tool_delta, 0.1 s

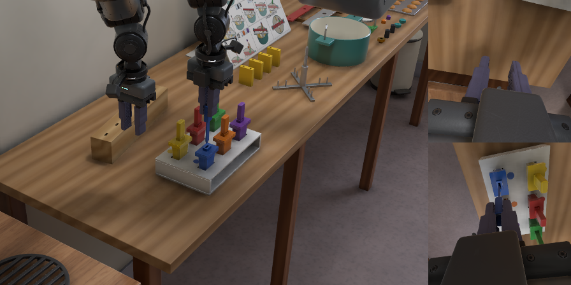R 17 761 1359, 0 100 0, -85 0 53, 11. L -153 788 1315, 0 100 0, 85 0 -52, 30. Base. Camera 969, 2 53 85, 100 -4 0

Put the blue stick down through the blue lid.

R499501502500500500489 L500500500 B500500500
